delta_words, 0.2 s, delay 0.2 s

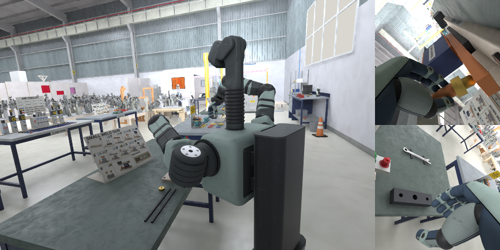R 158 203 1281, 0 100 1, -50 -1 86, 40, tips 12 13 104, 18 66 105, 4 66 105, -10 67 102. L -97 425 1062, -78 15 61, -60 13 -79, 13, tips 12 -26 104, 20 -50 106, 4 -51 105, -8 -36 47. Base. Camera 518, -1 19 98, 100 6 0

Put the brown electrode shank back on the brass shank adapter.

R right 0 tipaway 0 open 1t500501500i500500500m500500500r500500500 L down 3 tipnear 1 tipright 1 close 13t501481493i498512496m501507497r500500500 B500500500
